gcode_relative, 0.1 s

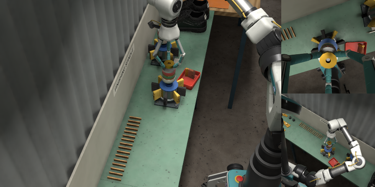R 468 -178 211, -1 -1 -100, -84 -55 1, 36, tips 0 -25 198, 22 11 199, -21 13 199. Camera 434 956 1195, 10 -69 -71, -99 -10 -4

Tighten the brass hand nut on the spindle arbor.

G91 G1 X-0.2 Y-0.2 Z0.8 A-0.2 B-0.2 C-12.1 S21.9
